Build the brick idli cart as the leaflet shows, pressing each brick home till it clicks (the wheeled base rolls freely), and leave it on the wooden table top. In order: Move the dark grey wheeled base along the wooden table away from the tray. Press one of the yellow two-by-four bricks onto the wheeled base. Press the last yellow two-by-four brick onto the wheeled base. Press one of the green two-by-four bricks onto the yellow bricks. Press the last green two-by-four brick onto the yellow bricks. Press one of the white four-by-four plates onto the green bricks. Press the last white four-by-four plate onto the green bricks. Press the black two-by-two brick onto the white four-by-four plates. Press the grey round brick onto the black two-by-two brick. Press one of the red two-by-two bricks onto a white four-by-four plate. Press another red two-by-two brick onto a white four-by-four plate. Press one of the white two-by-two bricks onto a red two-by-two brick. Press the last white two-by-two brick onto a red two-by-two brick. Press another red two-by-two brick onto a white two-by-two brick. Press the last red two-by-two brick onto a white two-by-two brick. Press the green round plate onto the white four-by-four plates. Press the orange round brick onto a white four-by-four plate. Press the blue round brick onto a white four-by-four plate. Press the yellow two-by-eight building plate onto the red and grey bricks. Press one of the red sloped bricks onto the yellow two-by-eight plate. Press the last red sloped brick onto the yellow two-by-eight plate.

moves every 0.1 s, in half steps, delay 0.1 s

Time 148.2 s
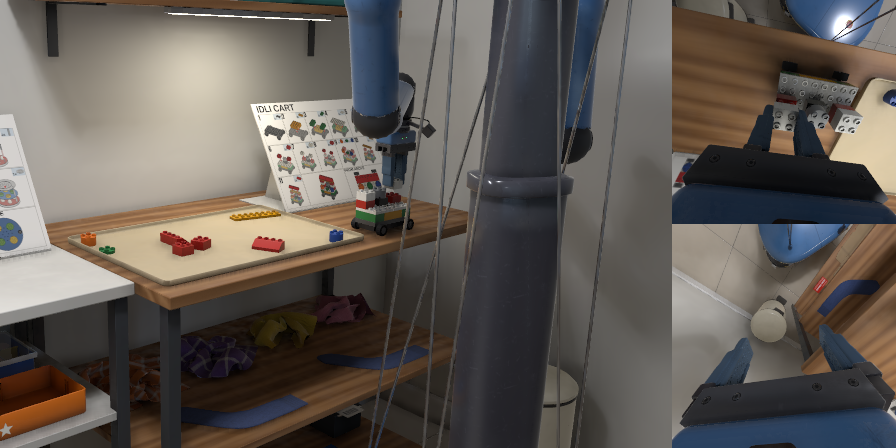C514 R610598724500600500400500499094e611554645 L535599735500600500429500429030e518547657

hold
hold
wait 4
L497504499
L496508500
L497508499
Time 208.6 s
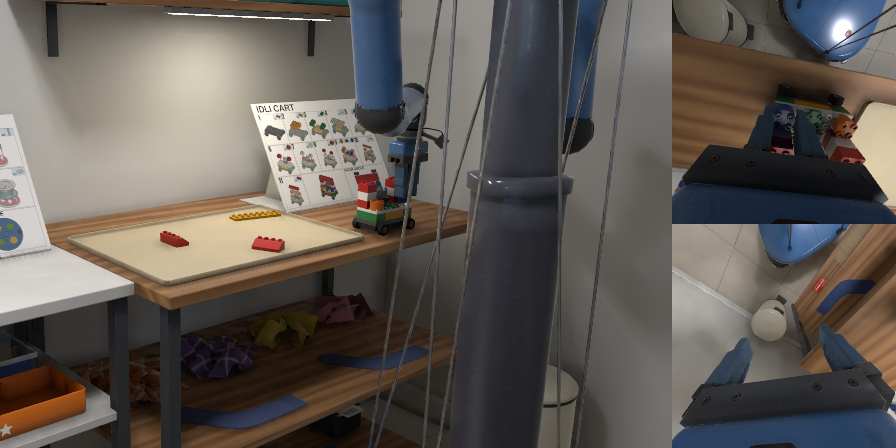C514 R610593724500600500400500498094e611549645 L542604729500600500430500428030e519544652

L498506501
L500506500
hold
L498502501
hold
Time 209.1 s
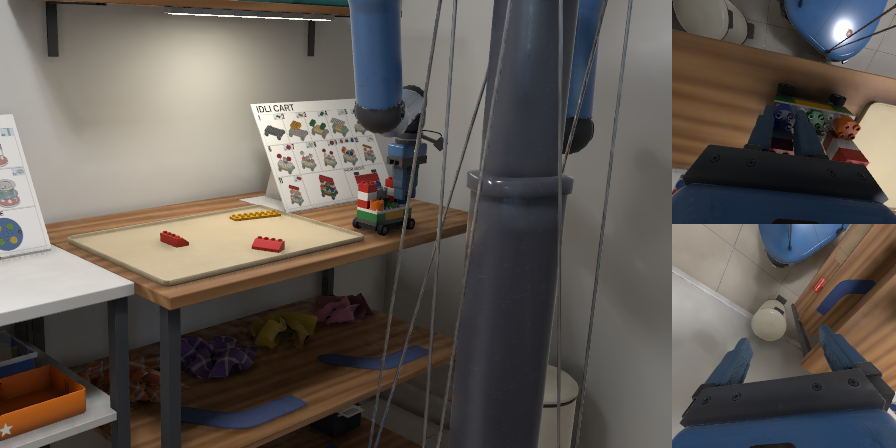C514 R610593724500600500400500499094e611549645 L542605729500600500431500428030e519544652

L496504501
L498506501
L500508500
L500512500
L499518498
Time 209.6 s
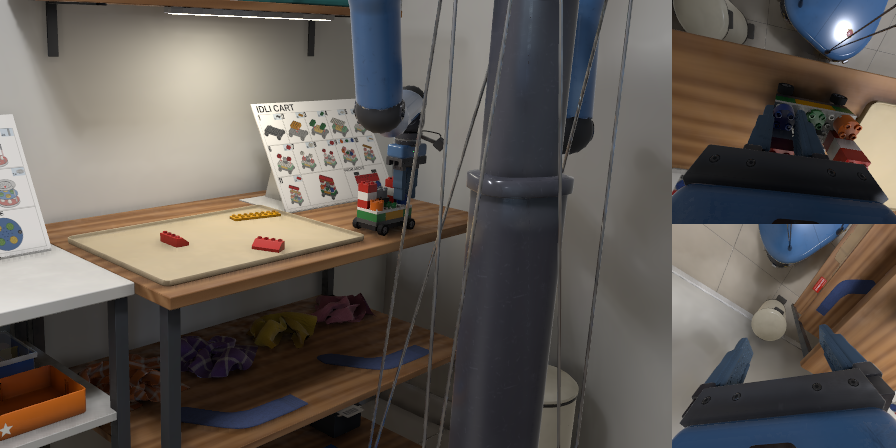C514 R610593724500600500400500499094e611549645 L542605729500600500430500428030e519544653

L499520498
L499522496
hold
hold
hold
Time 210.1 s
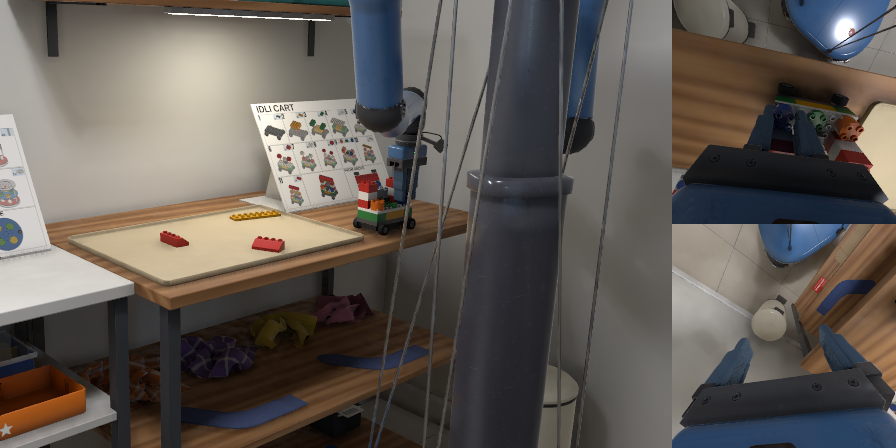C514 R610593723500600500400500498094e611549645 L542606730500600501431501428030e520544653

hold
L496512495
L496502495498500501510
L499498496498500501509
L500498500
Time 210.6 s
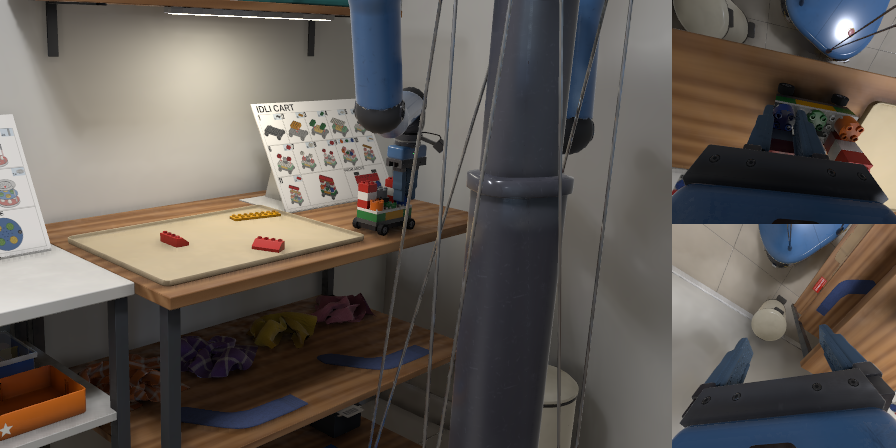C514 R610593723500600500400500498094e611549645 L542606729500600501431500428030e519544652

hold
hold
hold
L500498500
L500488500
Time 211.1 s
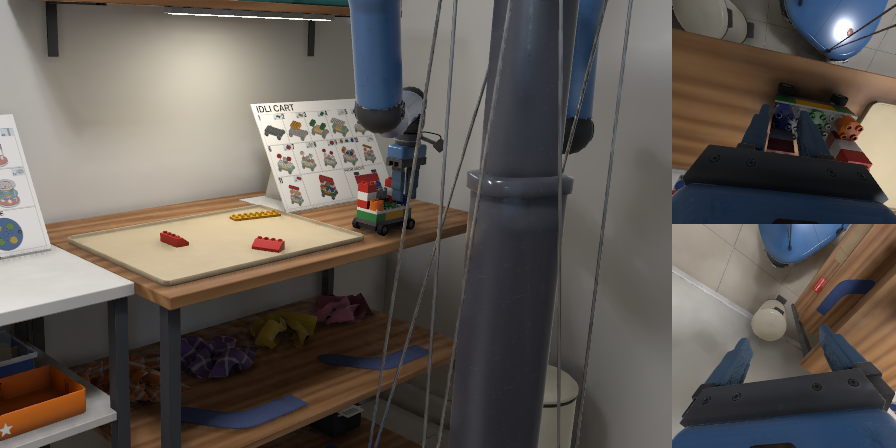C514 R610593724500600500400500499094e611549645 L542606729500600500431500428039e519544653

L500476500
L500462500
L499450498
L497446499
L494450500500504500500
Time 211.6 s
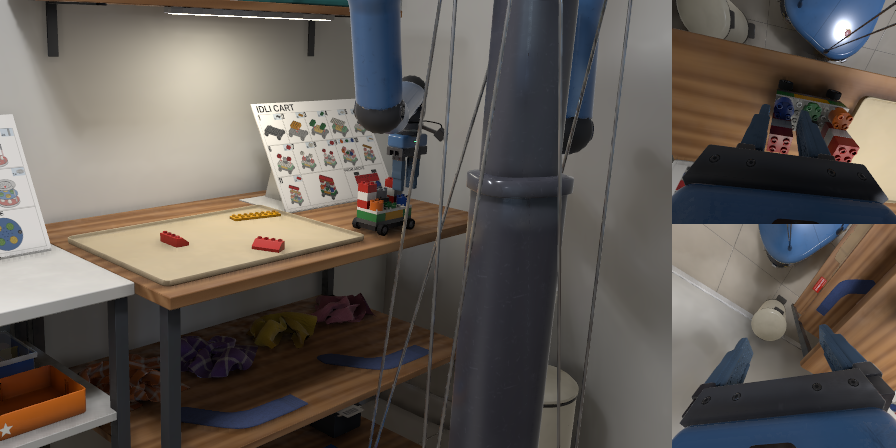C514 R610593724500600500400500499094e611549645 L542598729500600500431500428039e519544652

L477460502500514500500
L457472504500524500503
L435488504498536501500
L414500506498548501500
L394508505500558500500
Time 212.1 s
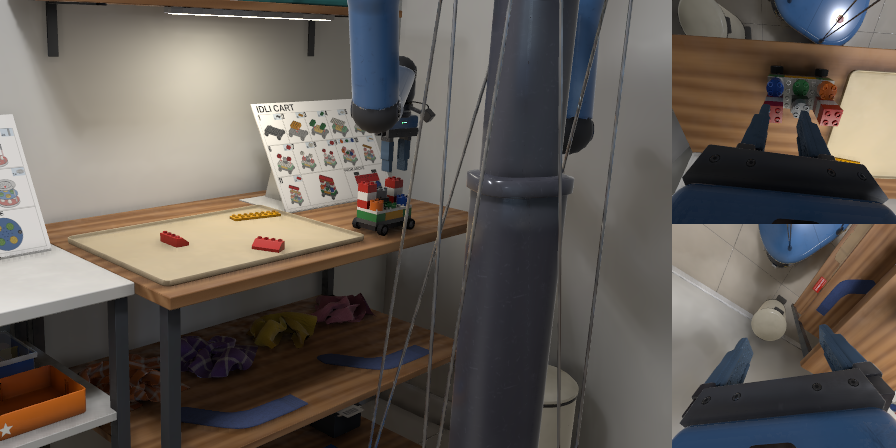C514 R610593724500600500400500498094e611549645 L533589730500600500419500442039e517544653

L382516505500566500503
L376528508500572500500
L373540509500574500500
L373550509501574502500
L373558509501574502500
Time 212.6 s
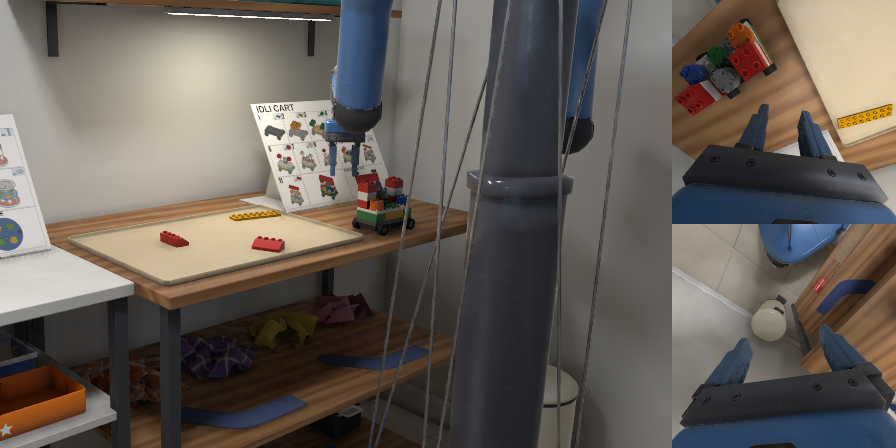C514 R610593724500600500400500499094e611549645 L501595732501600500400501500042e507544653

L373560509501572502500
L372558507501572502500
L383548507503568501500
L398538508503560501500
L419524506501548502500
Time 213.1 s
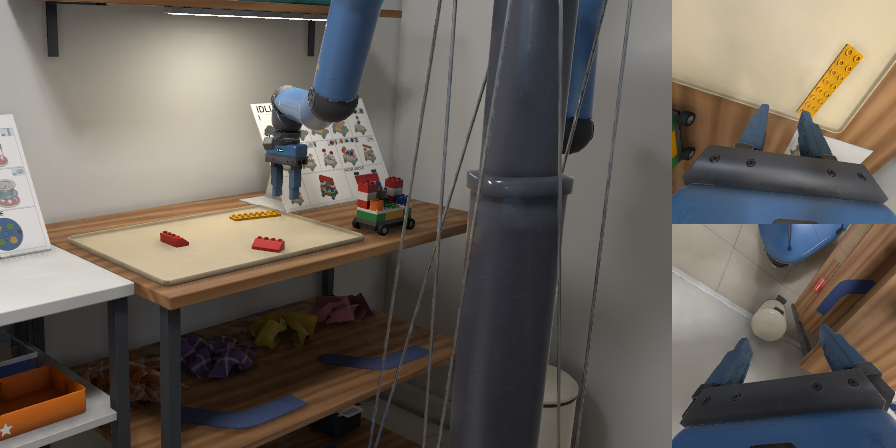C514 R610593724500600500400500499094e611549645 L466610734501600500422501562042e495540660

L439514504501536502500
L461508505501522502500
L477502502501512502500
hold
L498500501500502500500
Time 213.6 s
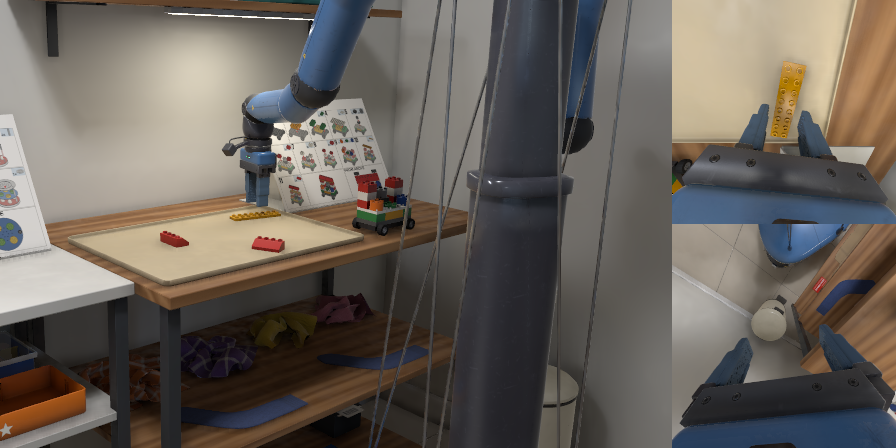C514 R610593724500600500400500499094e611549645 L451614735500600500444500583042e486534667

hold
L500500500
hold
hold
L500510500
L499522498500498500500
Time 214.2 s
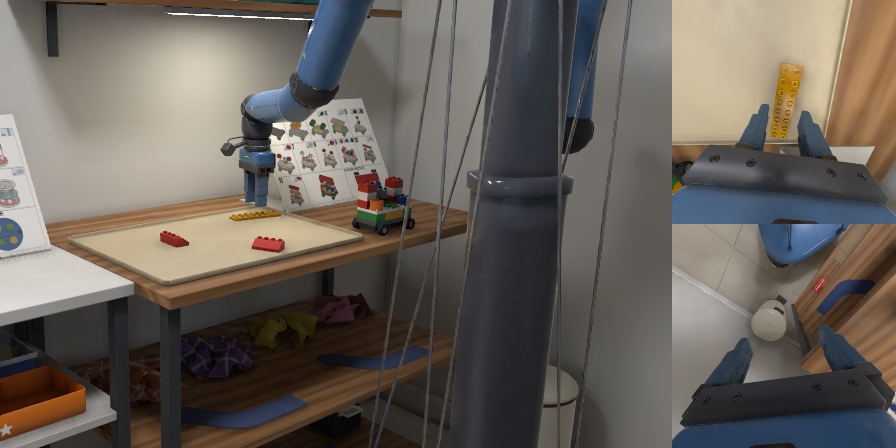C514 R610593724500600500400500499094e611549645 L451614735500600500445500583042e486534667

L499526498
L500524500
L501518502
L500510500500500500460
L500504500500500500460
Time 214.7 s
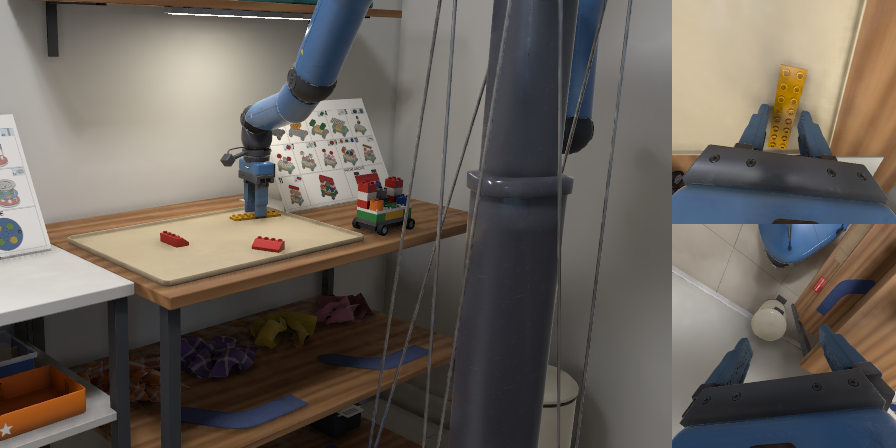C514 R610593724500600500400500499094e611549645 L451621735500600500444500583042e485532669

L500500500500500500460
hold
L500498500500500500469
hold
hold
L501492497
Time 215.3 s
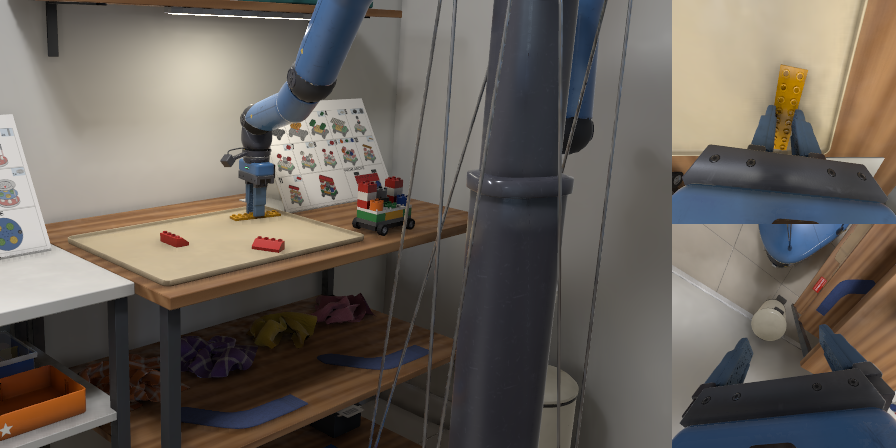C514 R610593724500600500400500499094e611549645 L451621735500600500444500583025e485531670

L502482499
L508478499
L520476496500498500500
L541470495
L560464494500496500500
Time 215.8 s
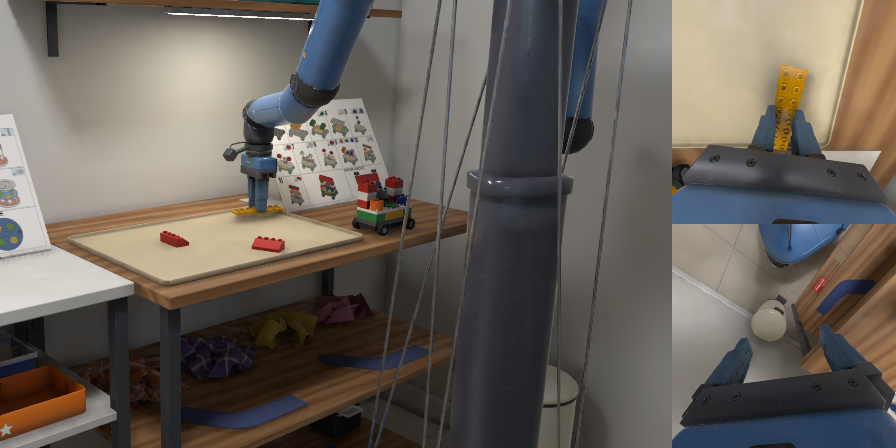C514 R610593724500600500400500499094e611549645 L453616735500600500443500582025e487534666

L581456492500494500500
L599448489500492500500
L613440488500492500500
L622434487499492498500
L623438486497492499500
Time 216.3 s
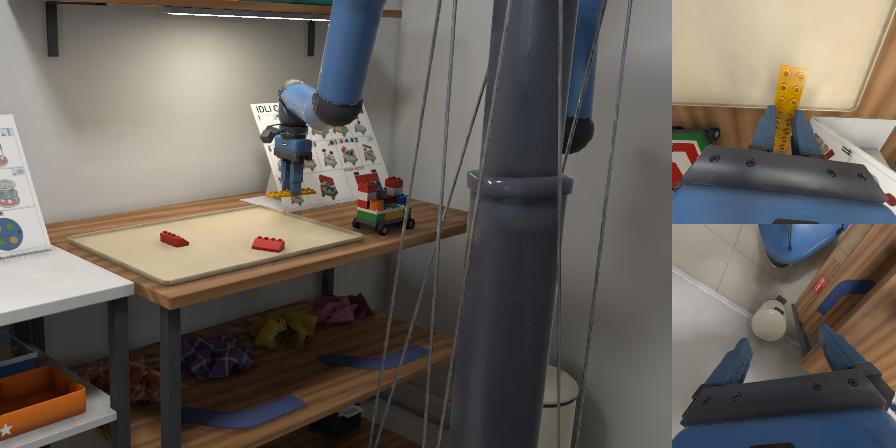C514 R610593724500600500400500499094e611549645 L476603733499600501439499579025e500543656

L623444486497490499500
L624456488499490498500
L622470489499492498500
L608484490499492498500
L591494490499494498500
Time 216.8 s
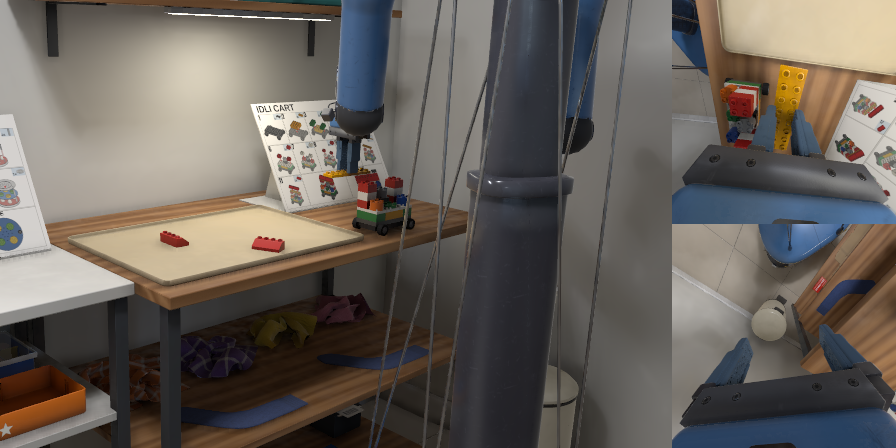C514 R610593724500600500400500498094e611549645 L509590729499600500432499574025e510545650

L570502492499496498500
L549504494500496500500
L527504498
L513504499
hold
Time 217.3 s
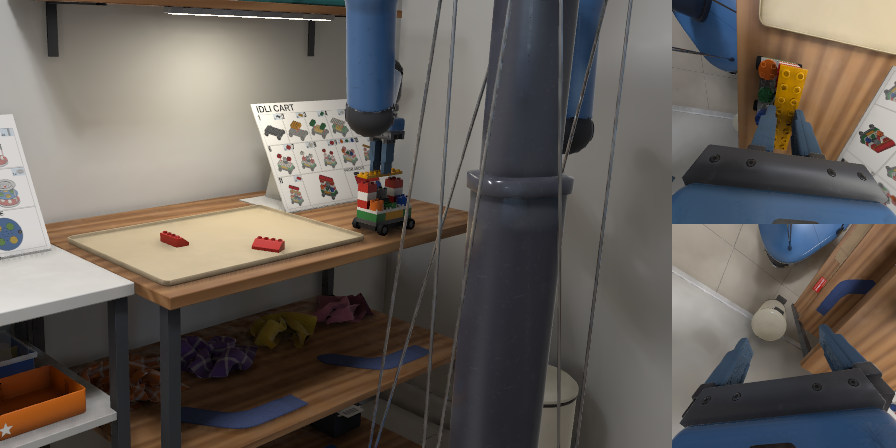C514 R610593724500600500400500498094e611549645 L526590727499600500429500571025e515545649

hold
hold
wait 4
L500506500
L500512500
L499512498
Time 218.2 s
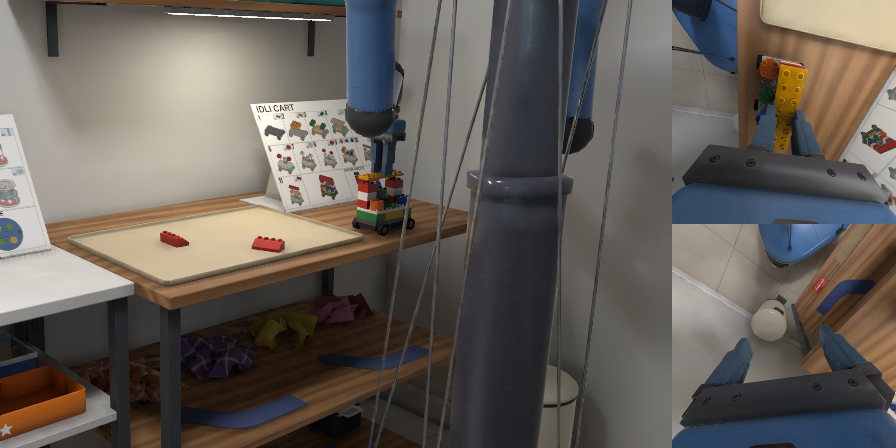C514 R610593724500600500400500499094e611549645 L527591727500600500429500571025e515545649

L499508498
L502504499
L502502499
L503502497
L502504495
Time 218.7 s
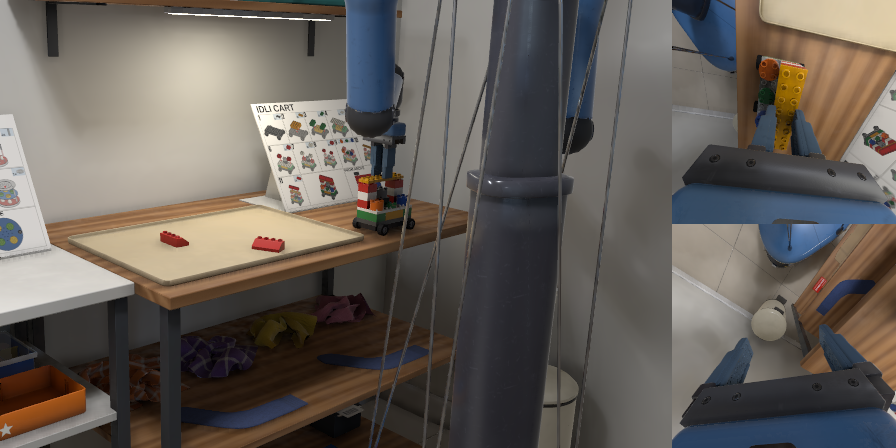C514 R610593724500600500400500498094e611549645 L527592727500600500429499571025e515546649

L503506497
L501508497
L501514497
L499522498497500499500
L499528498
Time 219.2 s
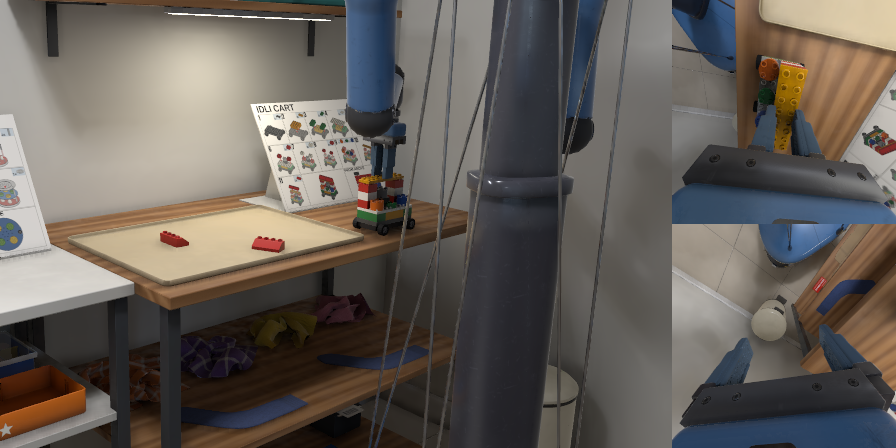C514 R610593723500600500400500498094e611549645 L527592727500600501429499571025e515546649

L499530498
hold
hold
hold
hold
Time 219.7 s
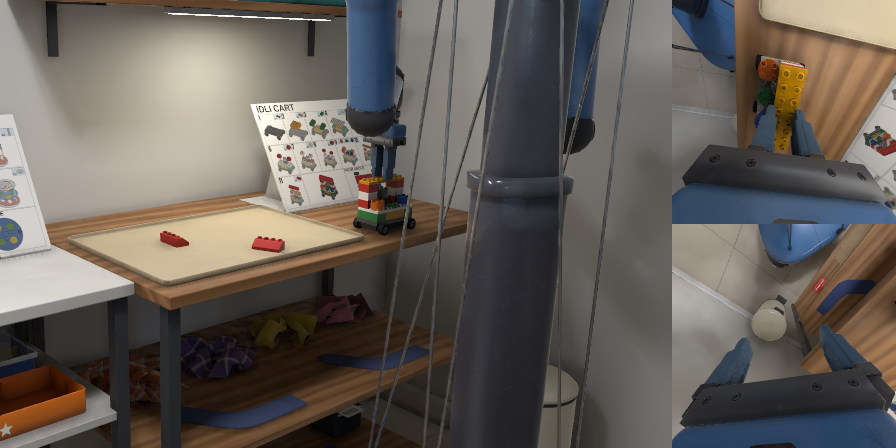C514 R610593723500600500400500499094e611549645 L527593727500600501429499571025e515545649

L498514494
L496502495498500501510
L499500496498500501509
hold
hold
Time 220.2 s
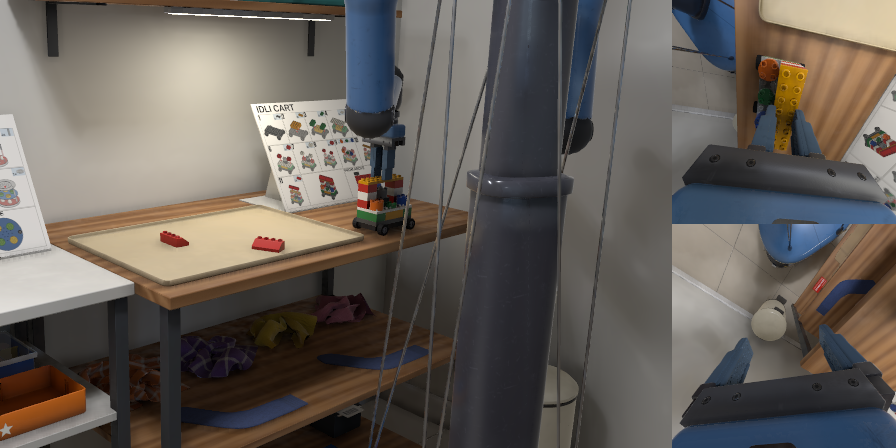C514 R610593724500600500400500498094e611549645 L527593727500600500429500571028e515546648

hold
L500498500
L498496501
L496490500500496500500
L490482495500492500500
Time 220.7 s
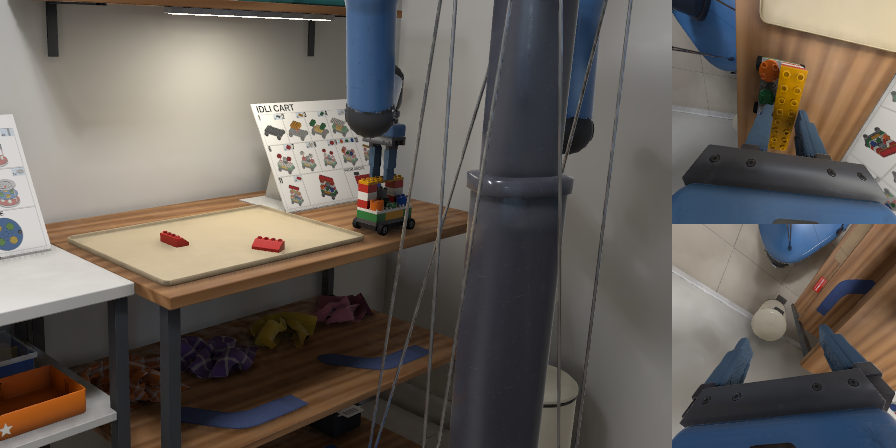C514 R610593724500600500400500499094e611549645 L527593727500600500429500570034e515546648

L475480486500480500500
L457482478500466500500
L438482468500452500500
L422484460500438500540
L408492452500426500540
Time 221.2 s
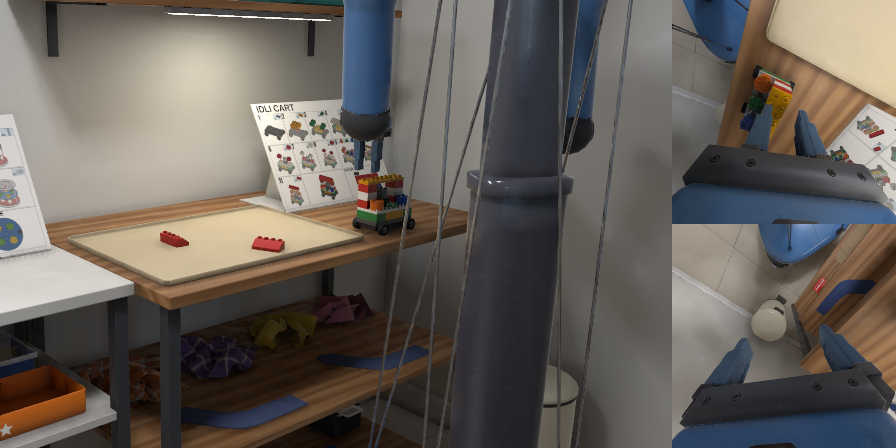C514 R610593724500600500400500498094e611549645 L516587721500600500411500545034e512547644

L399502449500420500540
L393508447498416501540
L393514445498416501500
L395522445500416500500
L393528445501414502500
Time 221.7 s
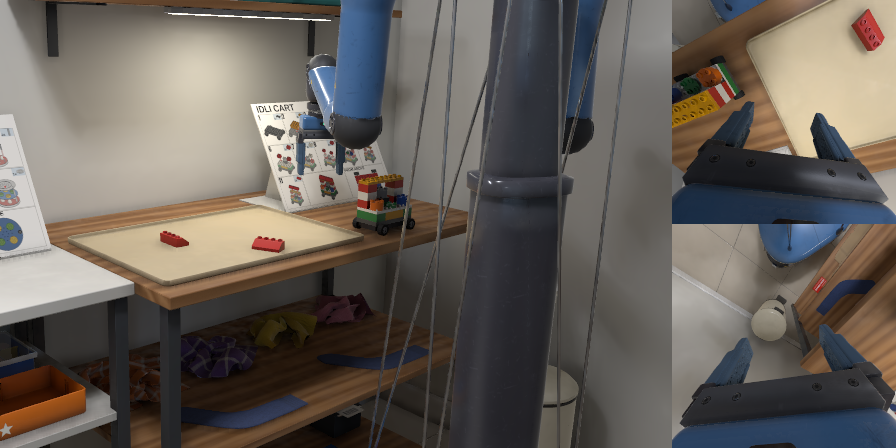C514 R610593724500600500400500499094e611549645 L487589707501600500405501470080e507549633

L391536446499414503500
L393544445498414501500
L393550447498414501500
L391552446499414503500
L389550447499416503500
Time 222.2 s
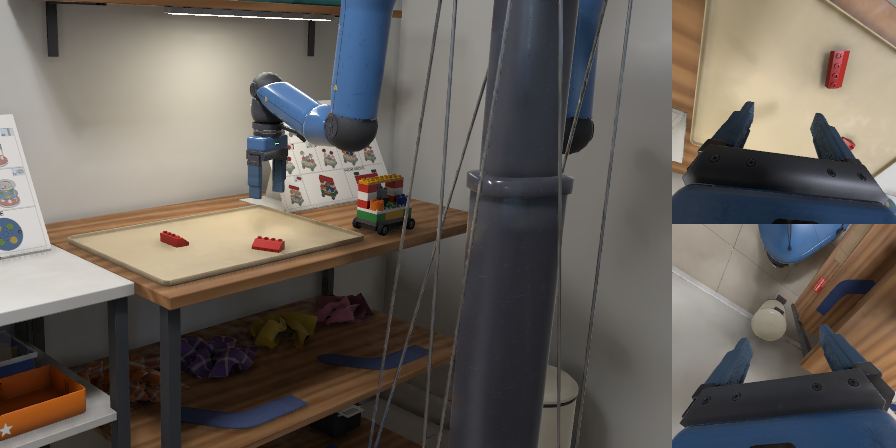C514 R610593724500600500400500499094e611549645 L458600692501600500458500409080e505550628

L391548446501416502500
L392542448501414502500
L393536447499416503500
L399526451499422503500
L412518457498432501500
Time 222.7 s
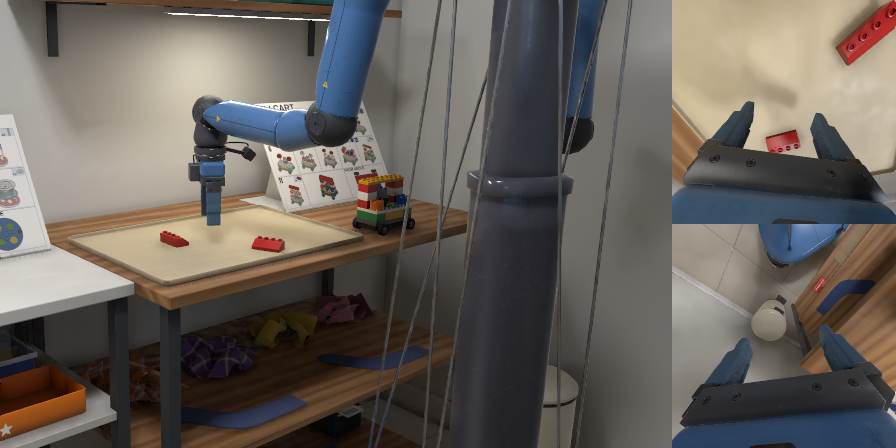C514 R610593724500600500400500499094e611549645 L429612677501600500535500406080e496548631

L431510467498446501500
L447506475501460502500
L466502485501476502500
L482500492499486503500
hold
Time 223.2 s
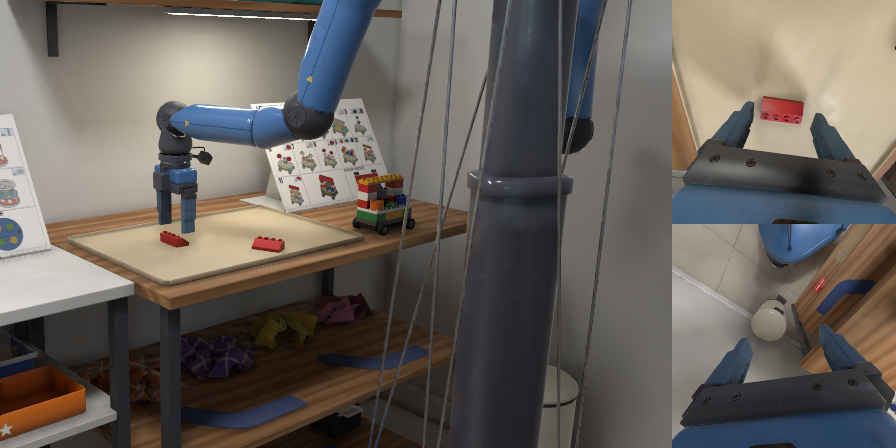C514 R610593724500600500400500498094e611549645 L414614670500600500569500428080e485546634

L499500498
hold
L500500500
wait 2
L500512500
L500522500
L500528500
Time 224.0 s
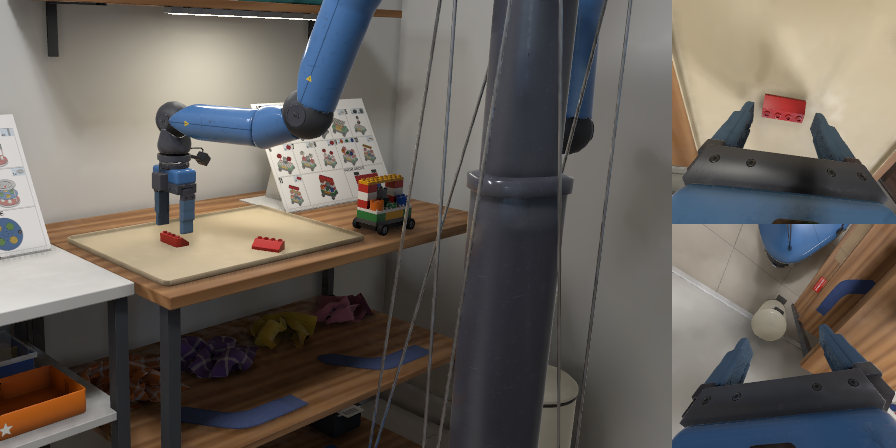C514 R610593724500600500400500498094e611549645 L413615670500600500570500429080e484545634

L500528500
L500520500
L500508500500500500460
L500502500500500500460
L500500500500500500460
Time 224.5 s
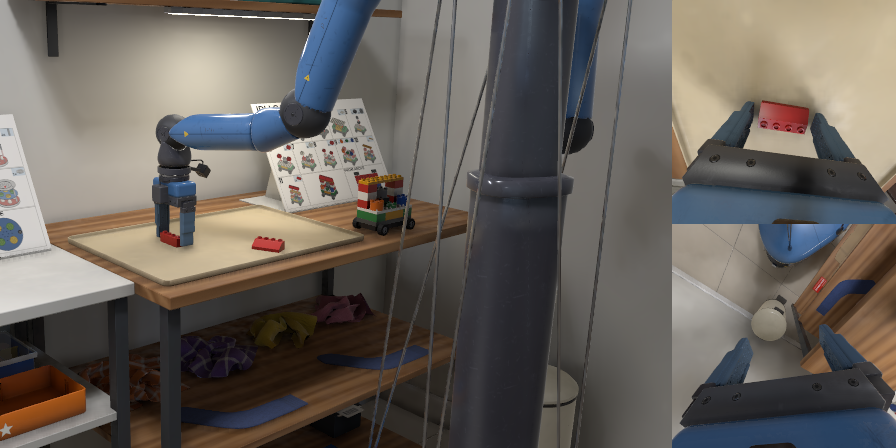C514 R610593724500600500400500499094e611549645 L414621670500600500570500429080e483545634

hold
L500500500502500499460
L500500500500500500490
L500498500500500500490
L505494502500502500490
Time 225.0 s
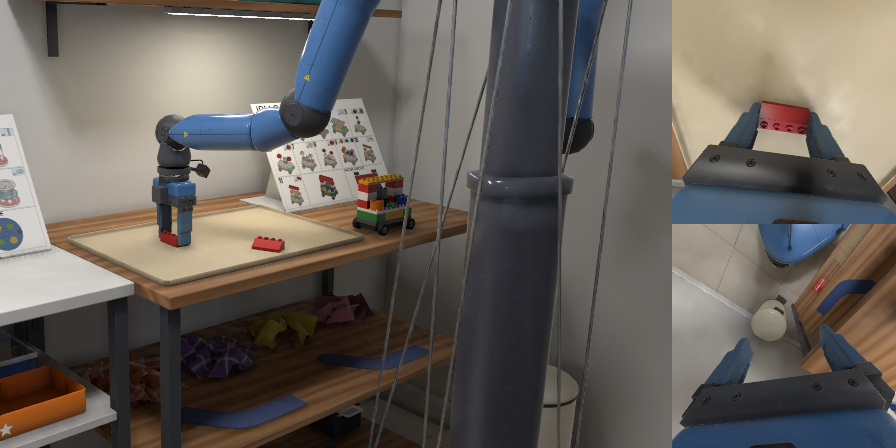C514 R610593724500600500400500498094e611549645 L414621670500600500570500429062e483545634

L513488506500504500500
L529484514500510500500
L548482524500518500500
L570478535500526500500
L586474544500532500500
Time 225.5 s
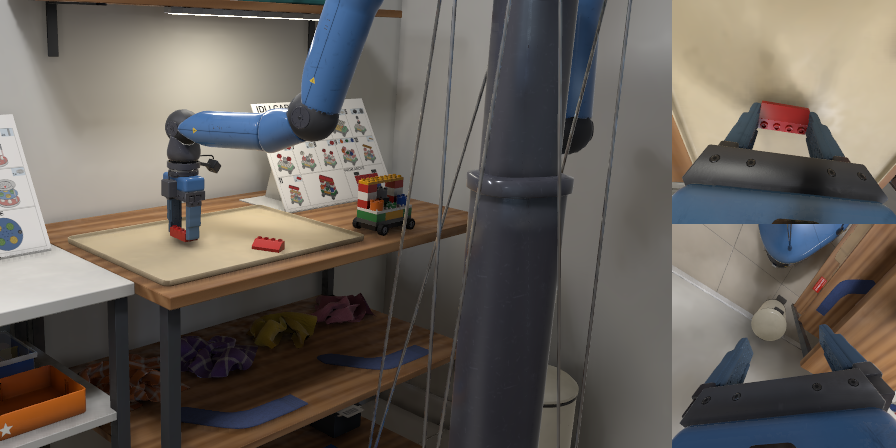C514 R610593724500600500400500499094e611549645 L420618673500600500564500424063e488547633

L600468553499538498500
L609462558501542497500
L614456561501542497500
L614450561499542498500
L614444561499544498500
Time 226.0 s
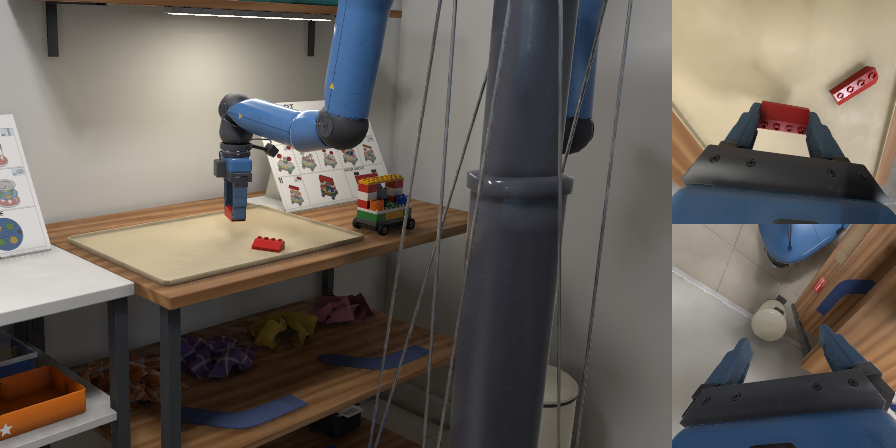C514 R610593724500600500400500499094e611549645 L447608688500600500533500406062e502549629

L614442561501544497500
L616446560501544497500
L617450562501544497500
L615456563501544497500
L615466563499542498500
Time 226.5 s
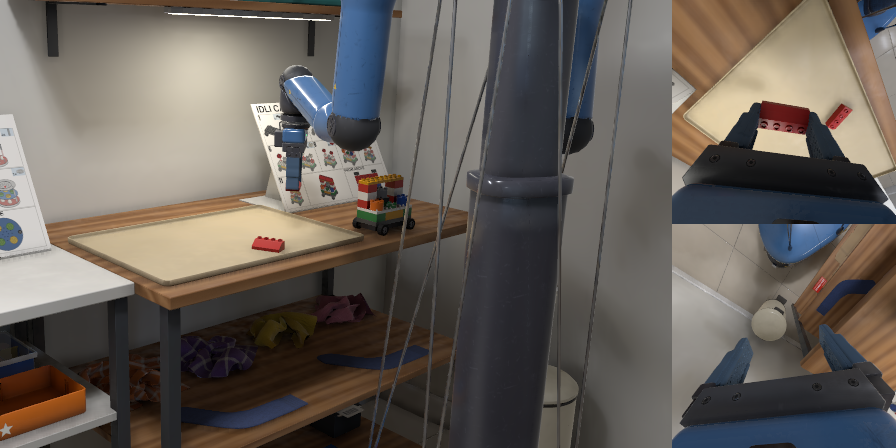C514 R610593724500600500400500498094e611549645 L479594704500600500492500400062e506550630

L615476563500542500500
L615484564502544499500
L615490563501544497500
L612494561499542498500
L601498555499538498500
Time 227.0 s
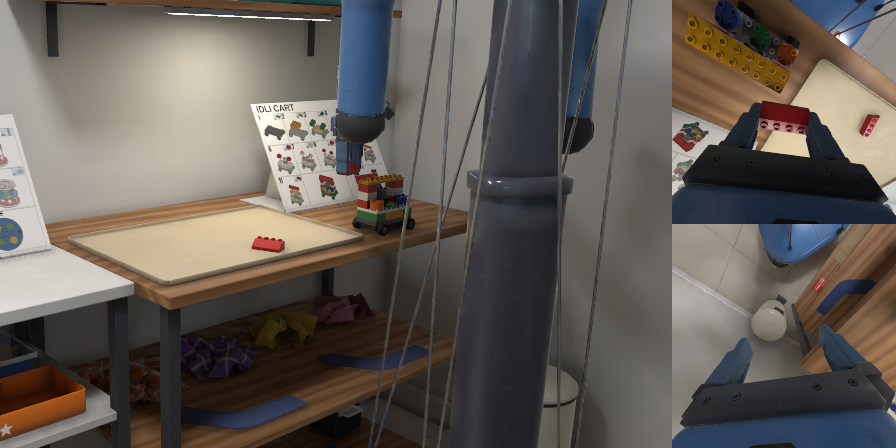C514 R610593724500600500400500499094e611549645 L510588720500600500453500412062e510547642

L585502548501532497500
L564504537502524499500
L546504525502516499500
L527504513500510500500
L512502508500506500500
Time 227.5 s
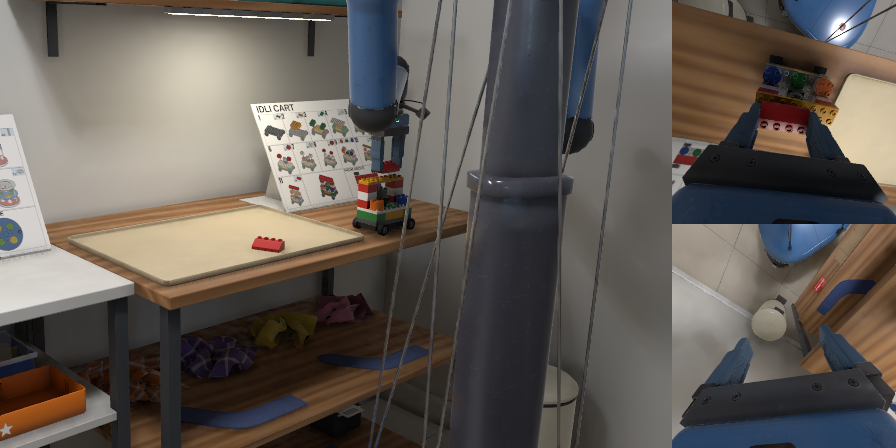C514 R610593724500600500400500498094e611549645 L531588731500600500431500427062e516544654

hold
hold
L500500500
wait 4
L500504500
L501508502
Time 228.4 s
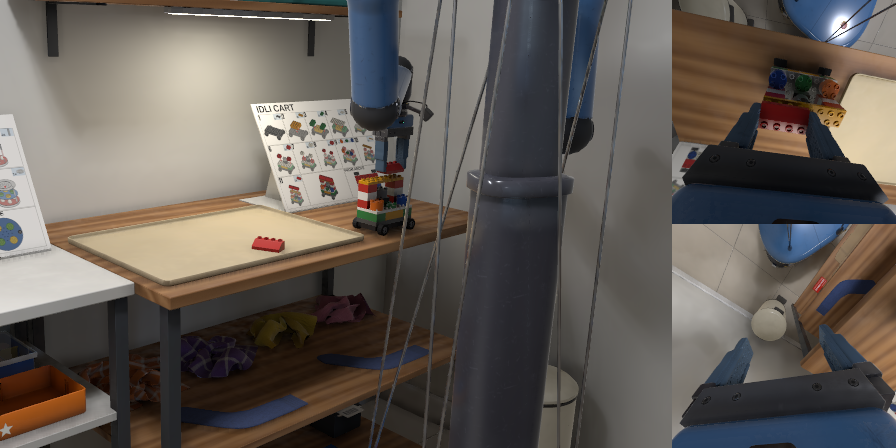C514 R610593724500600500400500499094e611549645 L533589732500600500429500429062e517543655

L501508502
L500506500
L500506500
L502506499
hold
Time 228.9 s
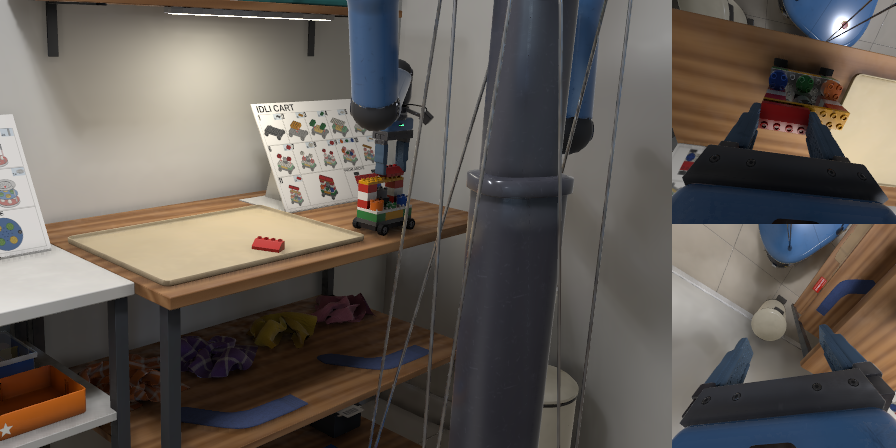C514 R610593724500600500400500498094e611549645 L533591733500600500429500429062e517543655

L503502497
hold
L502502495
L501506497
L499510498
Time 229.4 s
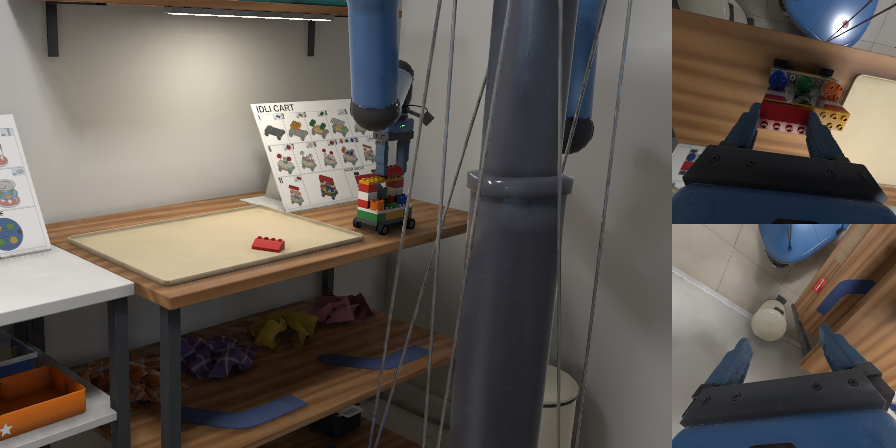C514 R610593724500600500400500498094e611549645 L533591733499600501429500429062e517543655

L499514498
L500520496
L500526496
L499532496497500499500
L499528496
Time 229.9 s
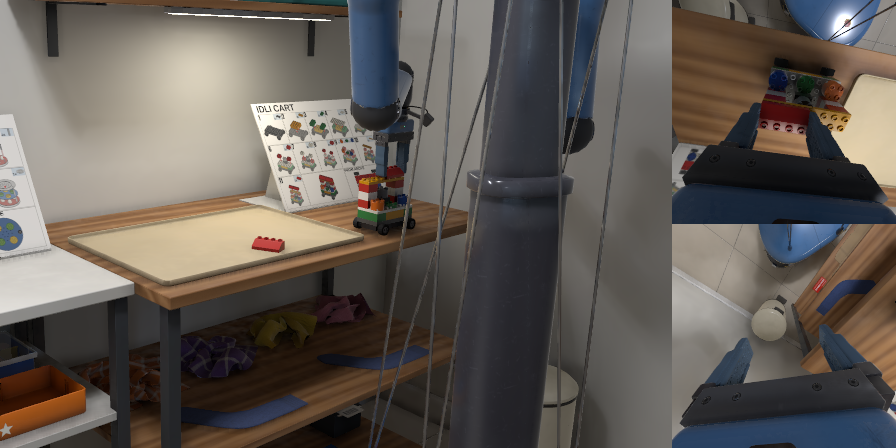C514 R610593723500600500400500499094e611549645 L533592733499600501429501429063e517543655

L498528494
hold
hold
hold
hold
L498514494
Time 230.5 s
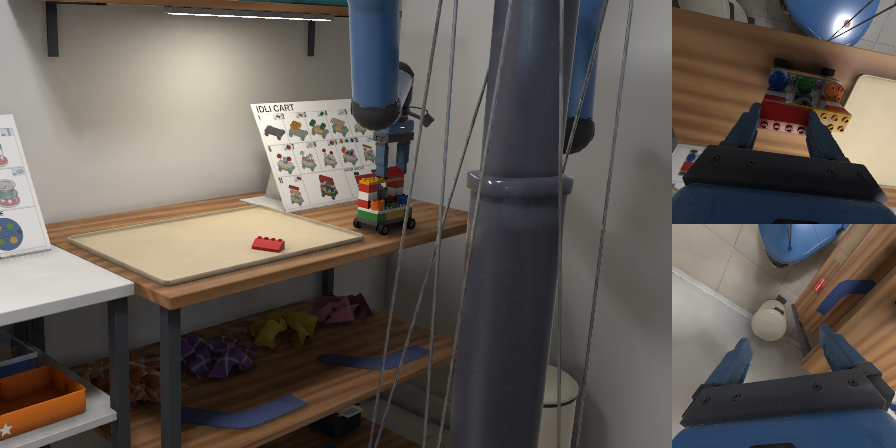C514 R610593723500600500400500499094e611549645 L533592733499600501429500429062e517543655

L499502496497500499510
L499498498497500499509
hold
L501498497
hold
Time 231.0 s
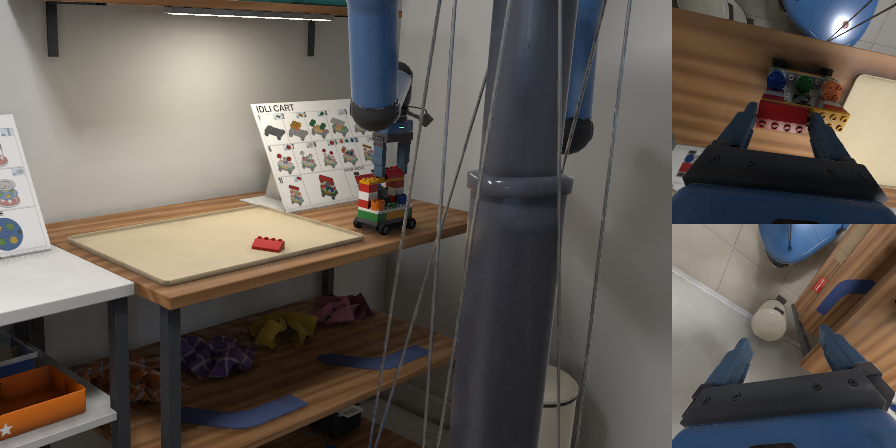C514 R610593724500600500400500499094e611549645 L533592733500600500429500429072e517543655

hold
L500498500
L498490501
L500480500
L500474500
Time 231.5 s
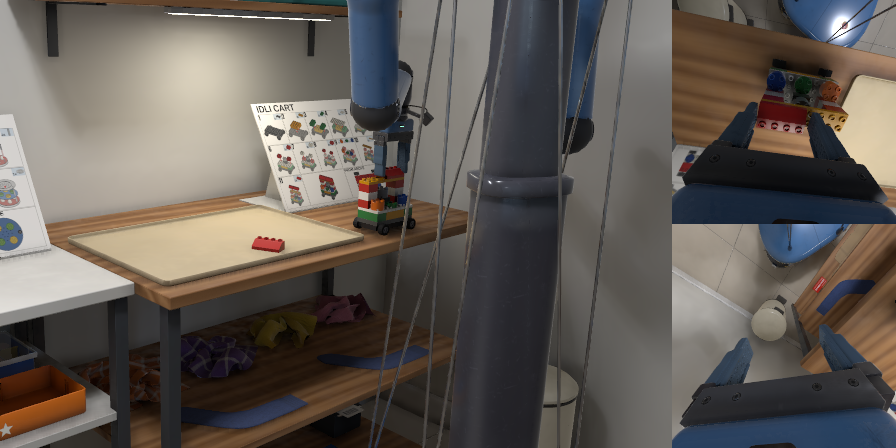C514 R610593724500600500400500499094e611549645 L533591732500600500429500429071e517543655

L499472498
L493474494500506500500
L486478486500516500477
L473486474500530500500
L459492462500544500500
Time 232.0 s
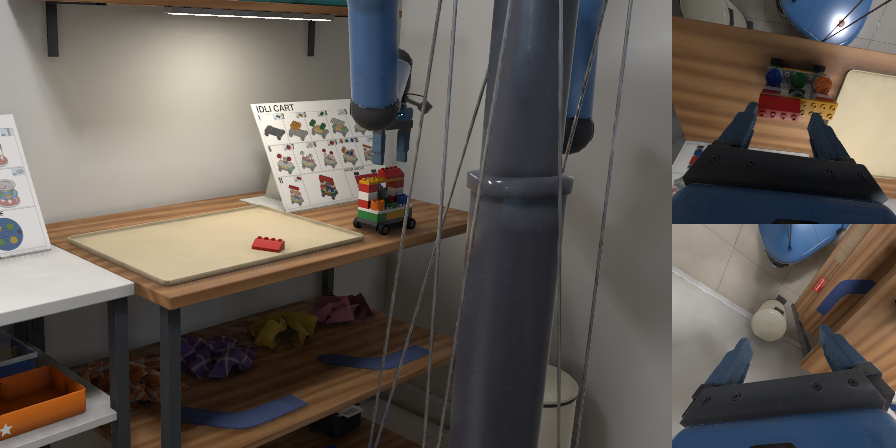C514 R610593724500600500400500499094e611549645 L531584731500600500425500433071e517543655

L447498446500560500500
L436504435500572500500
L427512428500582500500
L423518425498590501500
L423528423498592501500
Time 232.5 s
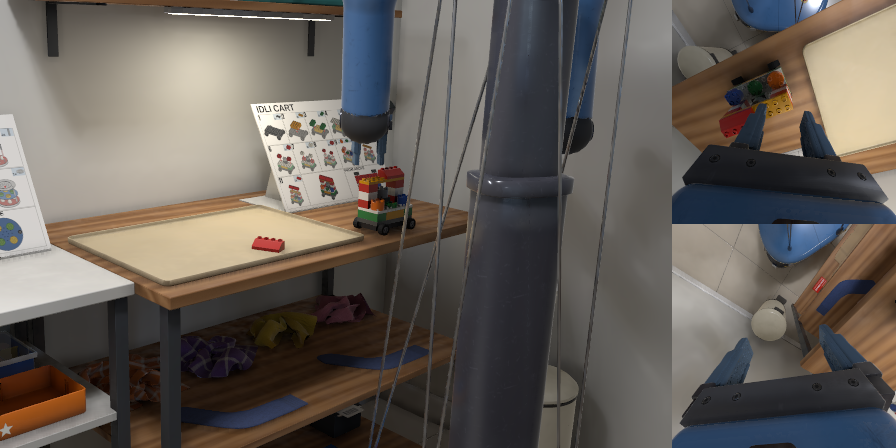C514 R610593724500600500400500498094e611549645 L516584716501600501401501487048e511548639

L421540424501590502500
L423550423501590502500
L423556425501588502500
L424560427501586502500
L427562428499584503500
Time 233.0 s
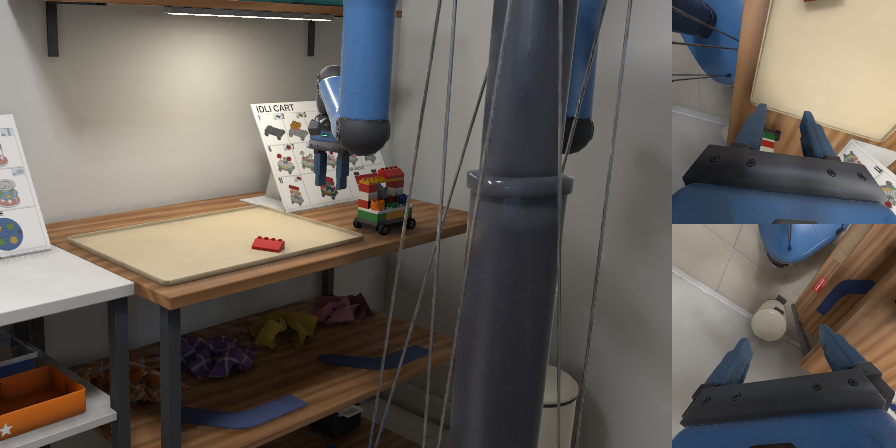C514 R610593724500600500400500499094e611549645 L494595695501600501425500566048e511550618

L430558431499582503500
L431550433500580500500
L431542434500576500500
L435536439501572502500
L445528448499562503500
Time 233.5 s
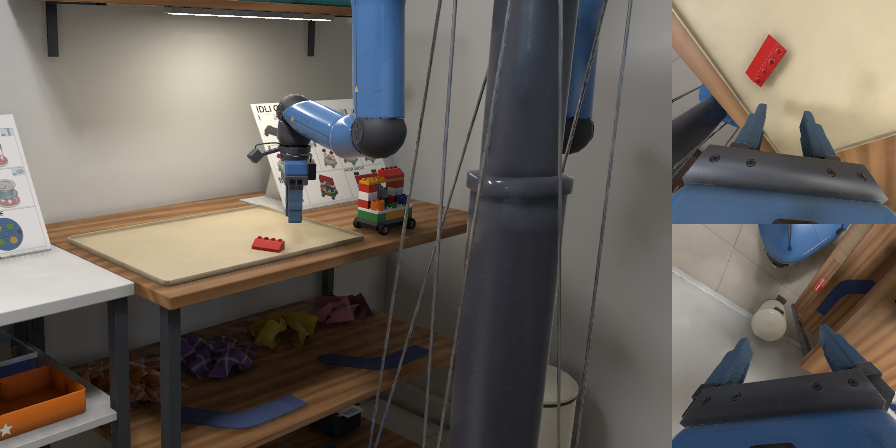C514 R610593724500600500400500499094e611549645 L475610676502600500491500600048e518549609

L456518459499548503500
L470510473501534502500
L483504483501520502500
L491502493499510503500
hold
